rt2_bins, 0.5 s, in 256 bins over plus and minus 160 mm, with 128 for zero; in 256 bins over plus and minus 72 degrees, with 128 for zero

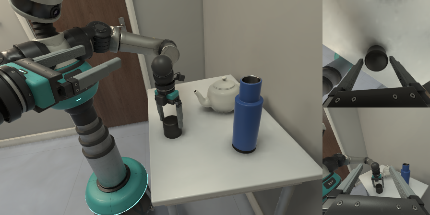R 421 -73 415, -19 98 -7, 96 17 -24, 80. L 346 176 59, 0 0 -100, 100 1 0, 80. Camera 752 -246 512, -61 58 -55, 75 64 -16

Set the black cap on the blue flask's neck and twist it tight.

0 128 128 128 128 128 128 0 128 128 116 128 128 128 0
